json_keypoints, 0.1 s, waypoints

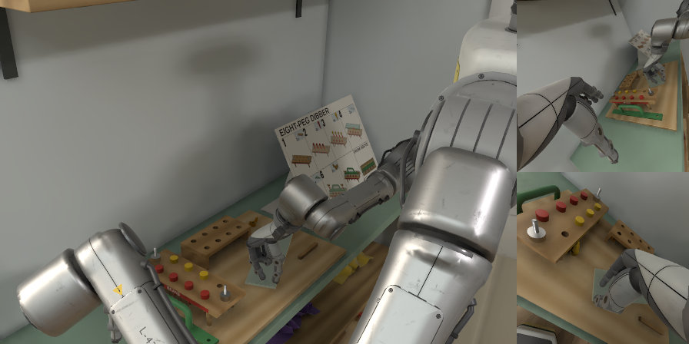R 465 -68 38, -19 3 -98, 97 -15 -20, 9, tips 16 33 134, 16 69 136, 7 47 80, -11 44 71. L 533 311 219, 12 -34 -93, -55 76 -34, 104, tips 9 10 133, 25 -112 135, 7 -113 135, -11 -113 131. Camera 44 778 759, 42 -79 -44, -88 -48 2
{"right": {"points": [487.9, -72.0, 155.4, 450.7, -66.0, 40.5, 478.9, -70.3, 34.9], "thumb": [15.6, 32.6, 133.8], "index": [16.3, 68.9, 135.5], "middle": [7.0, 46.8, 80.3], "ring": [-10.7, 43.5, 71.3]}, "left": {"points": [518.3, 352.0, 331.3, 498.4, 358.4, 197.9, 566.7, 264.5, 240.6], "thumb": [8.8, 9.9, 133.1], "index": [24.9, -112.5, 134.9], "middle": [6.5, -112.6, 135.3], "ring": [-11.4, -113.2, 131.3]}}

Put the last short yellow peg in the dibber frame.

{"right": {"points": [471.3, -73.8, 151.3, 432.2, -67.6, 37.1, 459.8, -72.0, 31.0], "thumb": [15.8, 32.9, 133.8], "index": [16.5, 69.4, 135.2], "middle": [6.9, 46.8, 80.1], "ring": [-10.9, 43.3, 71.3]}, "left": {"points": [518.1, 352.3, 331.0, 498.1, 357.4, 197.6, 567.2, 264.4, 241.1]}}
